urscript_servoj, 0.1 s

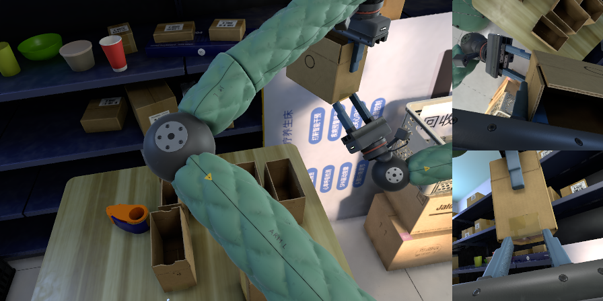R joints 98 6 -106 104 -42 -75 124, 732 331 476, 63 53 57, 64 -77 0, 47. L joints 122 53 -95 97 111 -107 -3, 738 334 578, 0 0 -100, 77 64 0, 2. Torso joints 646. Camera 25 492 979, 70 17 -69, 15 -99 -9
servoj([1.7017, 0.1036, -1.8555, 1.8181, -0.7278, -1.3041, 2.1625]) # right
rq_move(146) # right
servoj([2.1218, 0.9201, -1.6523, 1.6974, 1.9444, -1.8715, -0.0582]) # left
rq_move(251) # left
set_torso([0.646])

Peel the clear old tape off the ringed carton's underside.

servoj([1.6760, 0.0926, -1.8661, 1.7880, -0.8121, -1.3361, 2.1880]) # right
rq_move(169) # right
servoj([2.1217, 0.9195, -1.6526, 1.6964, 1.9451, -1.8730, -0.0590]) # left
rq_move(255) # left
